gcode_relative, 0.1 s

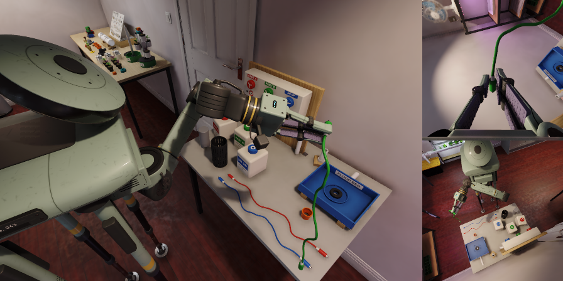R 601 -298 551, 76 -60 -26, -2 38 -93, 13. Base. Camera 244 -517 864, 29 68 -67, 89 -45 -7

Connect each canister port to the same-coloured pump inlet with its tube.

G91 G1 X0.0 Y0.0 Z0.0 A0.0 B0.0 C0.0 S0.4
M100 (base) -3.3 10.7 0.0
